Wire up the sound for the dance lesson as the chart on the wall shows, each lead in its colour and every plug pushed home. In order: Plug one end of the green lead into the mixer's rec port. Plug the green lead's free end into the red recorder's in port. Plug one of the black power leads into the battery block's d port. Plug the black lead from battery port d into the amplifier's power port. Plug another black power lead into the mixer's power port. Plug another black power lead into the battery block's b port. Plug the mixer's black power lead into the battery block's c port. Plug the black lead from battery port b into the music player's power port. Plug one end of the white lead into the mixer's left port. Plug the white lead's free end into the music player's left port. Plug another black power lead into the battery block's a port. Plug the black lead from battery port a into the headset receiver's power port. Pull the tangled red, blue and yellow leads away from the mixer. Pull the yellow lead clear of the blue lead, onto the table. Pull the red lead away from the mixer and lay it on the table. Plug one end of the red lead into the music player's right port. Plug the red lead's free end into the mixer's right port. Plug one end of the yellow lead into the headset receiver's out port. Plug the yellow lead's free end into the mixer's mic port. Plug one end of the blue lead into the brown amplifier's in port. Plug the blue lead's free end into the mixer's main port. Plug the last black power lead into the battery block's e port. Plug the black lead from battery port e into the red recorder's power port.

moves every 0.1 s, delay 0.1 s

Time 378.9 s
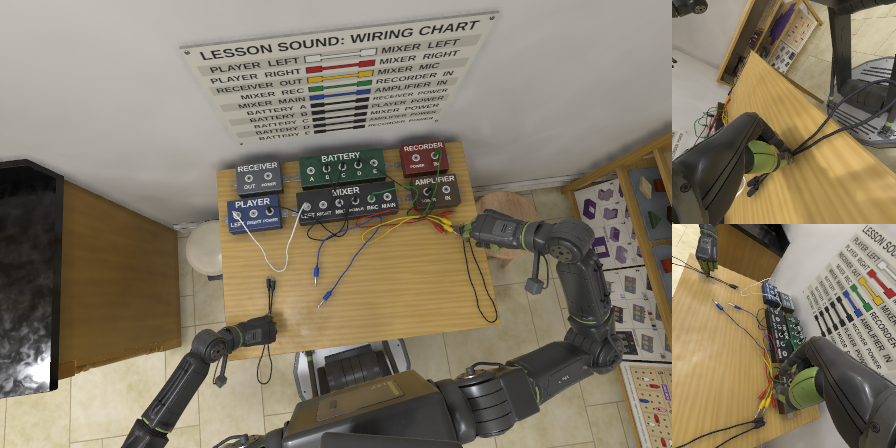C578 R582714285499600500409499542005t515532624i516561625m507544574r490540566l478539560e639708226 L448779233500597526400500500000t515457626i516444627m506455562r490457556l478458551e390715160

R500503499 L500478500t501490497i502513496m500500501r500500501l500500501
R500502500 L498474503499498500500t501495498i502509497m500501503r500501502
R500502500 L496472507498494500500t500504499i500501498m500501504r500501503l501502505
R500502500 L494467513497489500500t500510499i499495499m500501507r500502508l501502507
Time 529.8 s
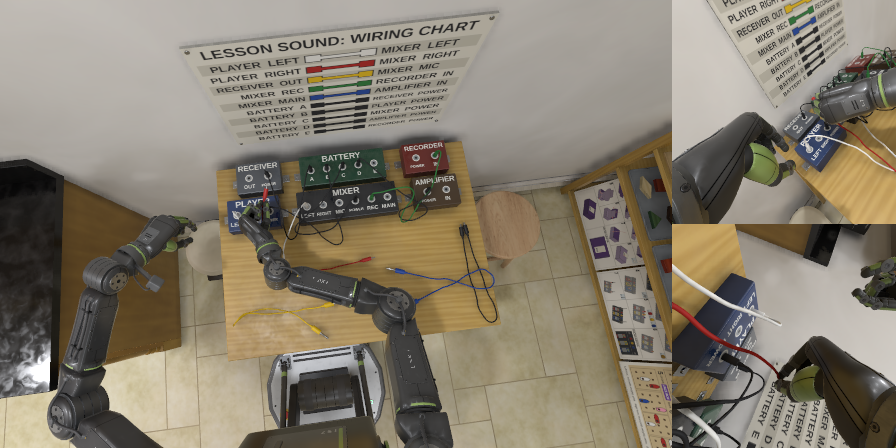C578 R448746318520534592402500521000t514540625i516554626m506544567r490541560l478540555e533723244 L406729293529595515468524408006t515468624i515438625m506456574r490460566l478461560e365708194

R477502499503487500500 L499507508505500502500
R488499499499493500500 L499507508505500501500
R500493501493500501500 L499507509505500501500
R508489502487507502500l500500499 L499507509505500502500
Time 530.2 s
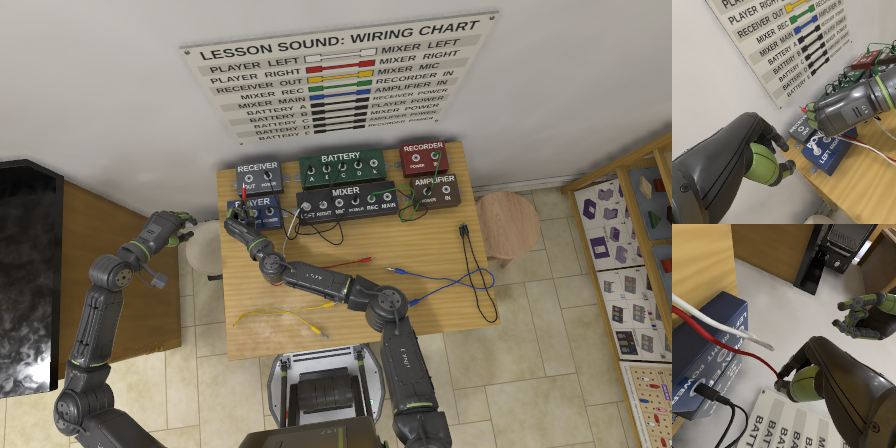C578 R437747318503530595400501503000t514540625i516554626m506544567r490541560l478540555e530720245 L404732298527594522468530410006t515468624i515438625m506456574r490460566l478461560e366711194

R514489503482512502500m500500499r500501499 L498507509505500502500
R515490501477515503500m500500498r500501498 L498507508505500502500
R516490499473518505500l501501499 L498508508505500502500
R515491496471519508500 L499508508505500501500
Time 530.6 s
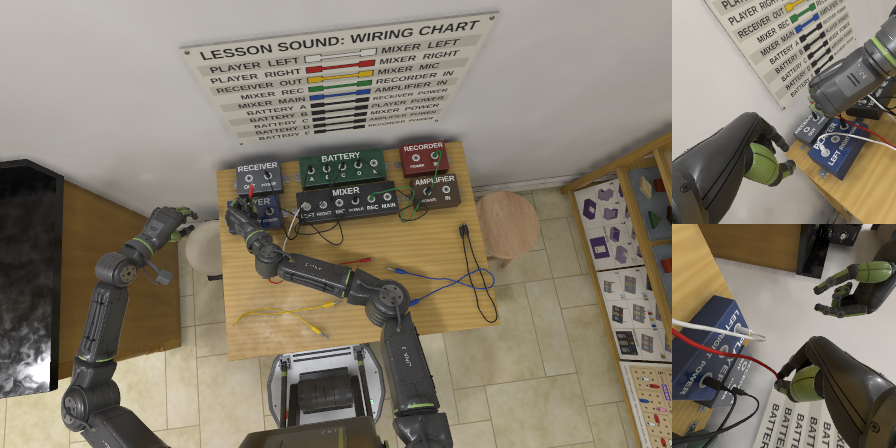C578 R442744319515554583402500519000t514540625i516554626m506544567r490542559l478540554e529712249 L403736303525593528467535413006t515468624i515438625m506456574r490460566l478461560e368713195

R513492494471519510500l501500500 L499507508505500501500
R510493493471520513500m500500501r500500501e490487502 L499507508505500502500
R507494493472520515500e493482504 L499507507504500502500
R504496494474520516500e497481504 L499507506504500501500
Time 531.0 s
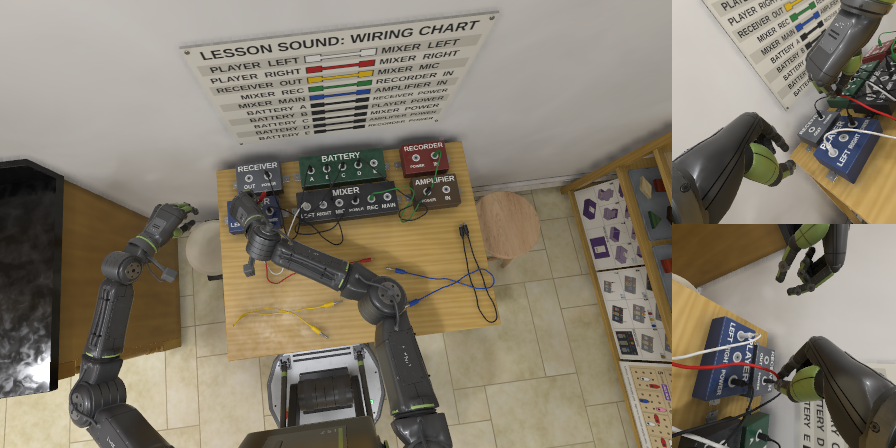C578 R447742316523586546411499546000t514540625i516554626m506544566r490542559l479541553e525707250 L401740307523591535466541415006t515468624i515438625m506456574r490460566l478461560e370716196

R501497494475520518500m500500499r500500499e497490502 L500507505504500501500
R498499495476520521500l500500499e498499500 L500506505503500501500
R495501497478520522500e501501499 L500506504503500501500
R494503500480520523500e502507498 L500506504
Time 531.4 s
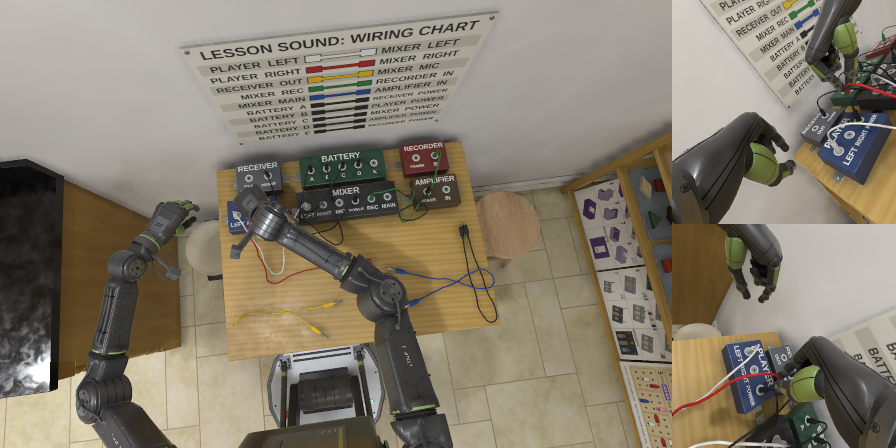C578 R446742312504600505430500571000t514540625i516554626m506544566r490542559l479541553e525703251 L401744310521589539465545418006t515468624i515438625m506456574r490460566l478461560e372718197

R493505503482520525500e503515496 L500506503502500500500
R493508505485518525500 L500504503503500501500
R494509507489516522500 L500504502
R496510506492513518500 L501505502501500500500
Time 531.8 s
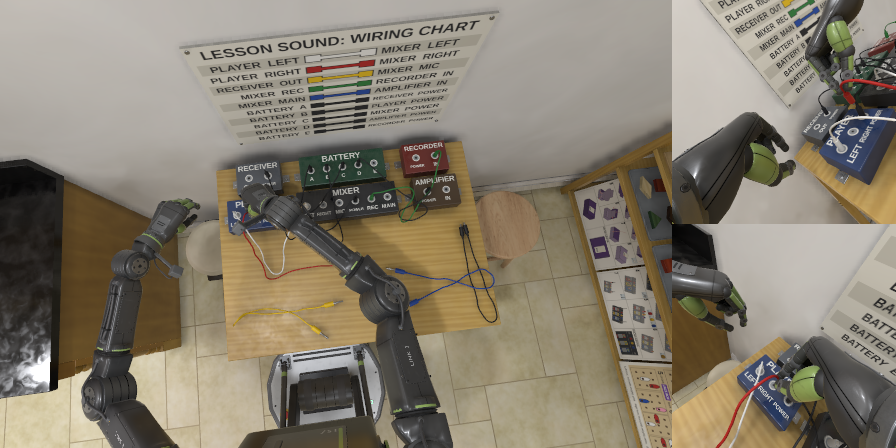C578 R441744312466592482454500589000t514540625i516554626m506544565r490542558l479541553e527708250 L400747312520588543464547419006t515468624i515438625m506456574r490460566l478461560e373720198

R497511505494510514500 L501504501501500500500
R499512504497507510500 L501504500
R499511501499504506500 L500504500501500501500
R501508500499502503500 L501503499
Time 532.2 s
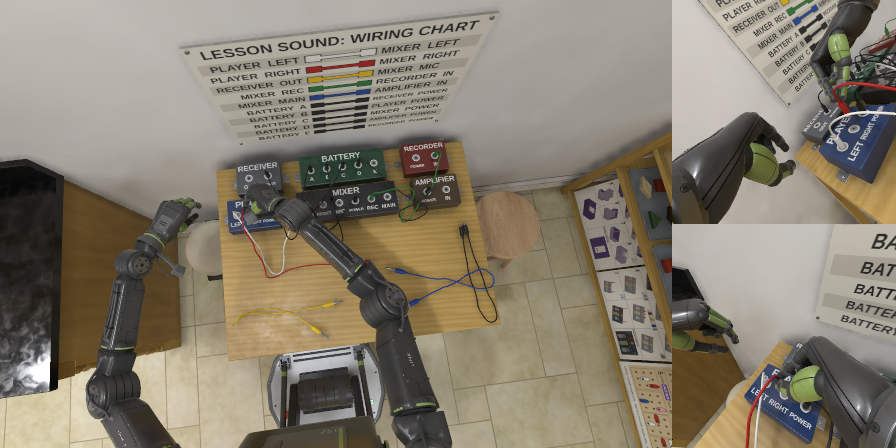C578 R438749315444581481468500595000t514540625i516554626m506544565r490542558l479541553e527716247 L400749313520588544464548420006t515468624i515438625m506456574r490460566l478461560e374722198

R501503499
hold
L501498499
hold
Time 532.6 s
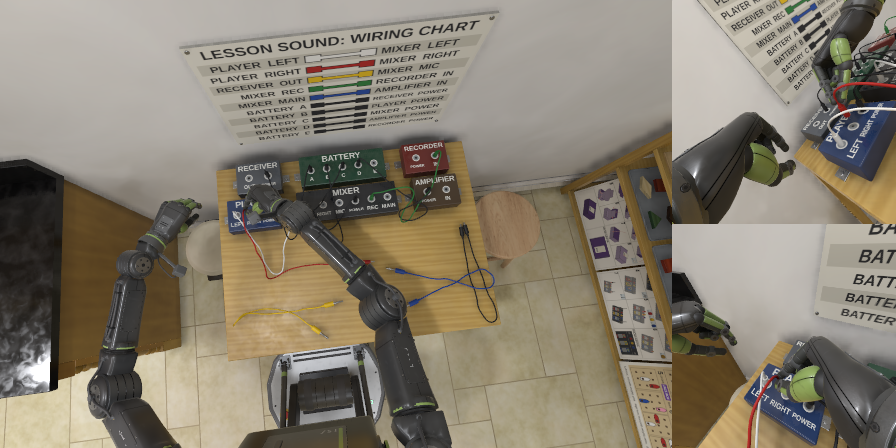C578 R438752316442579481470500595000t514540625i516554626m506544565r490542558l479541553e527717246 L400750313520587544464548420006t515468624i515438625m506456574r490460566l478461560e375722198

hold
L502498499
R501498498 L504497499
hold
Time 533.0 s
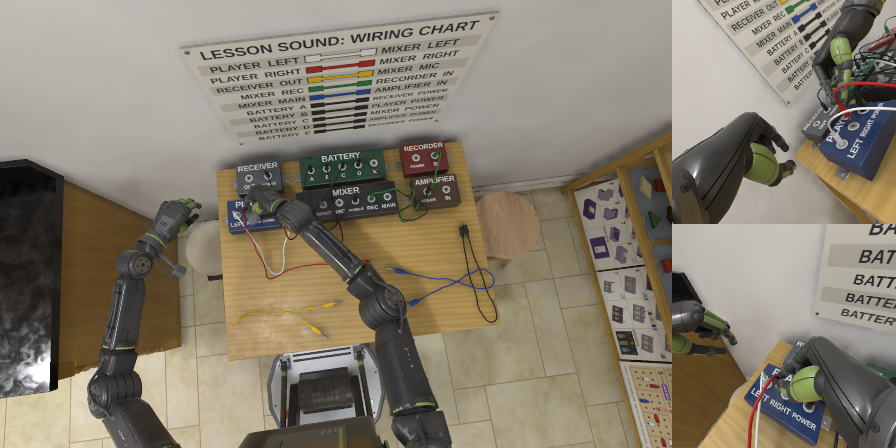C578 R438751316442579481470500595000t514540625i516554626m506544565r490542558l479541553e527717246 L399750313520588544464548420006t515468624i515438625m506456574r490460566l478461560e375722198

hold
L502499498
R501500499 L505499494500496500500
R501502500 L508499489500492500500
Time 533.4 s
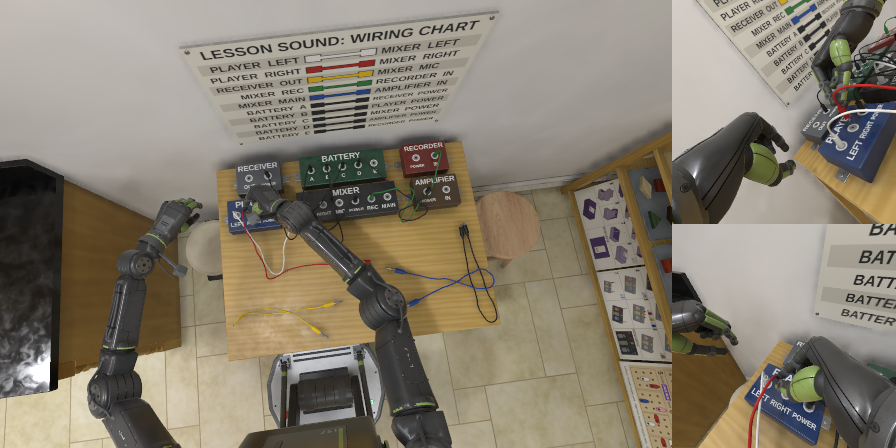C578 R438751316442579481470500595000t514540625i516554626m506544565r490542558l479541553e527717246 L400750313520587544464548420006t515468624i515438625m506456574r490460566l478461560e375722198

R501502499 L512498485500488500500
R502502499 L516499482500486500500
R502501500 L520497480501485500500
R502501500 L520497479500482500500e523538485
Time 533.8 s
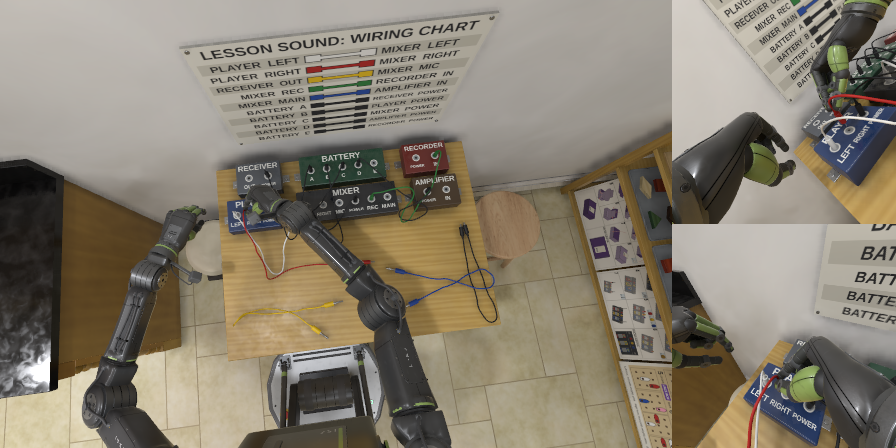C578 R438753316442579481470500595000t514540625i516554626m506544565r490542558l479541553e526717246 L404750308512588546477548415006t515468624i515438625m506456574r490460566l478461560e372724192

R501501500 L517497479500480500500
R501502500 L515498479500481500500
R501501499e499496502 L513498482500484500500
R501501499e500495502 L511499486500487501500
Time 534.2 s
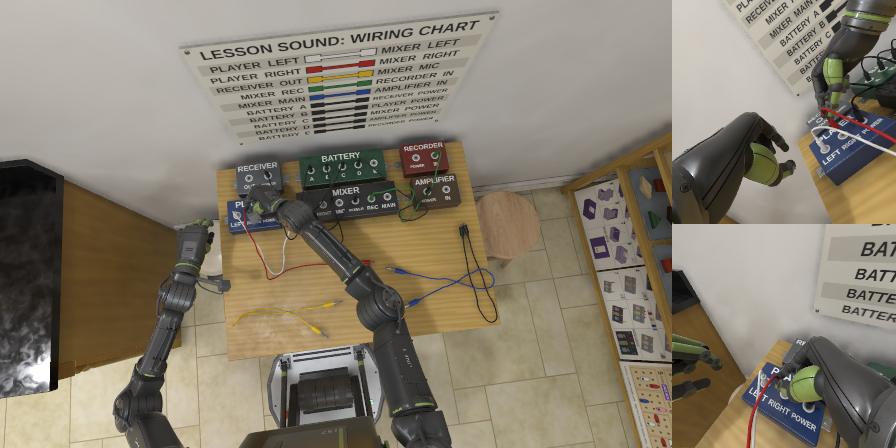C578 R438754317442579481470500595000t514540625i516554626m506544565r490542558l479541553e525717246 L412750299500588548500548412006t515468624i515438625m506456574r490460566l478461560e383739185

Re499496502 L508499491500492501500
hold
L502499498500499500500
R501499499 L501499499
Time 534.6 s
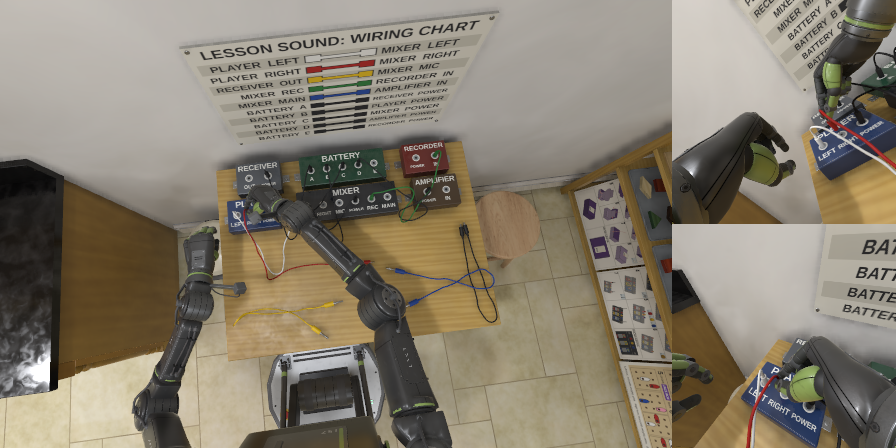C578 R438755317442579481470500595000t514540625i516554626m506544565r490542558l479541553e526716247 L415750295494587548511549413006t515468624i515438625m506456574r490460566l478461560e389745184

hold
hold
hold
R502500499
R502502499
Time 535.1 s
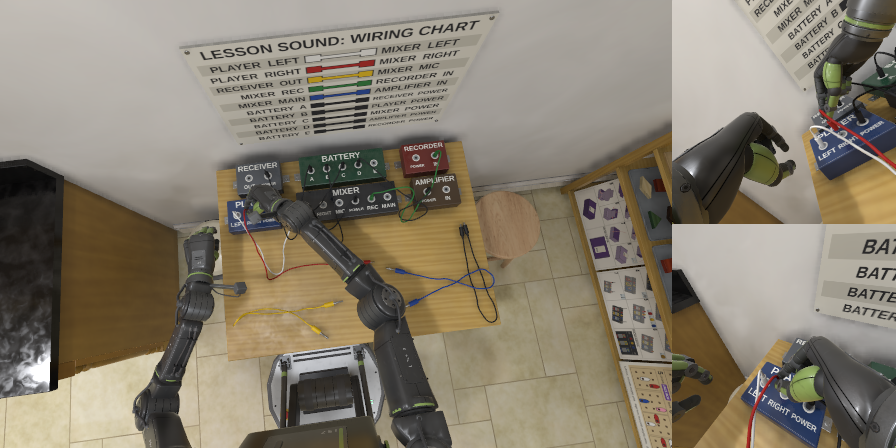C578 R438755317442579481470500595000t514540625i516554626m506544565r490542558l479541553e526716247 L415750295494587548512549413006t515468624i515438625m506456574r490460566l478461560e389745184

R502503499
R501502498
R501501498
R501502499e498497500
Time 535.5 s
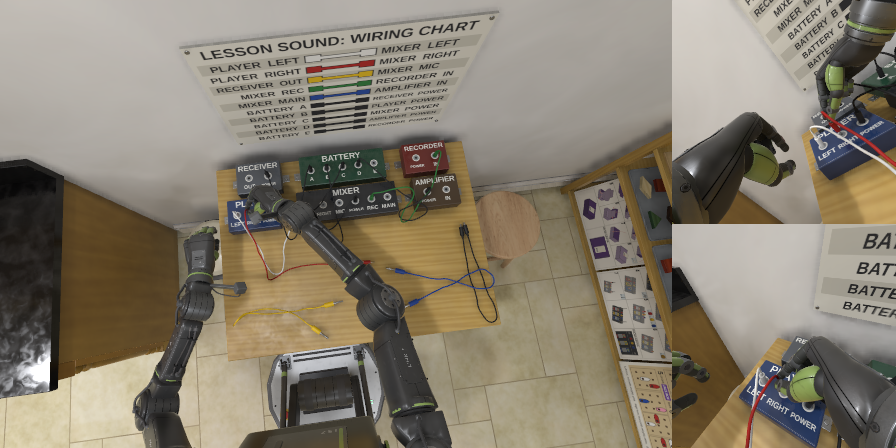C578 R438757317442579481470500595000t514540625i516554626m506544565r490542558l479541553e525716246 L415750295494587548512549413006t515468624i515438625m506456574r490460566l478461560e389745184

R503503500e499495502
R505502501e501496502
R505501501
hold
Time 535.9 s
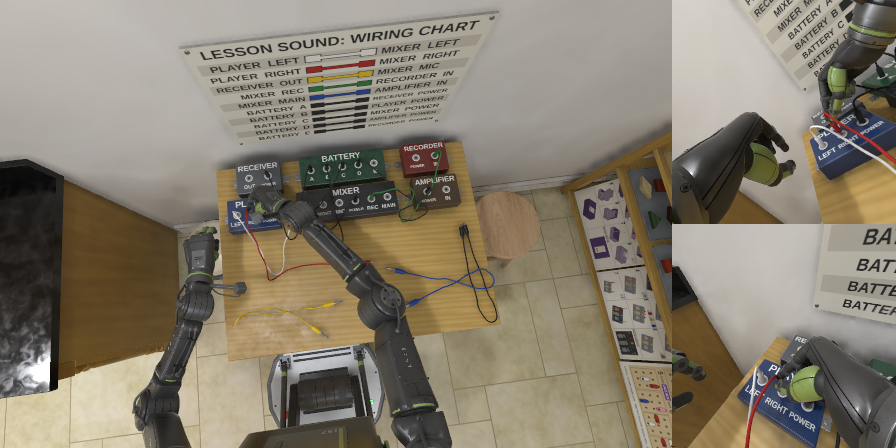C578 R439758318441579481470500595000t514540625i516554626m506544565r490542558l479541553e526715247 L415750295494587548512549413006t515468624i515438625m506456574r490460566l478461560e389745184

hold
hold
R502503499m500500501r500500501l500500501
R502505499
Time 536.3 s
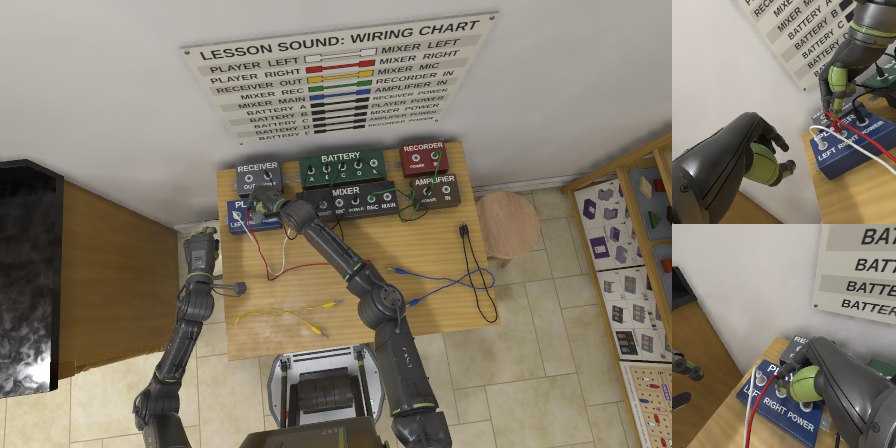C578 R439758318441579481470500595000t514540625i516554626m506544565r490542558l479541553e526715247 L415750295494587548512549413006t515468624i515438625m506456574r490460566l478461560e389745184

R502507499m500500502
R503509499r500500501l501500501
R502509499e498498499
R502510498e498498500
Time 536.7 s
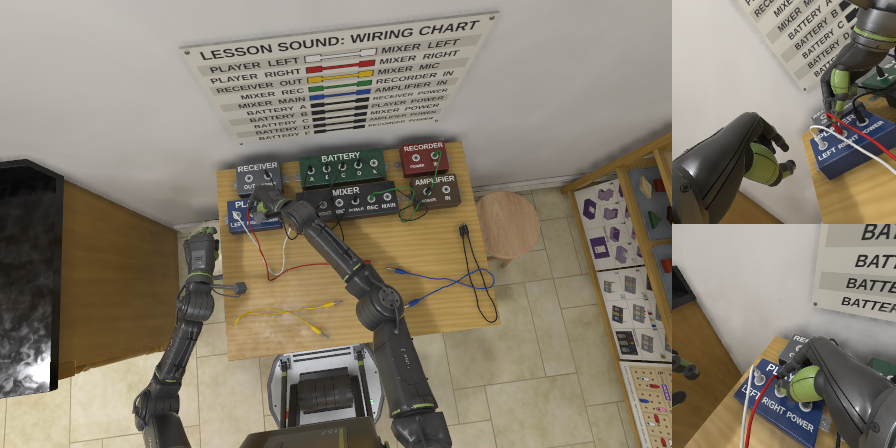C578 R439760318441578481470500595000t514540625i516554626m506544567r490542559l479541554e525716247 L415750295494587548512549413006t515468624i515438625m506456574r490460566l478461560e389745184

R503512498e497500499
R503514498t501509497e495501498
R503516497e496502498
R502514497e496502498
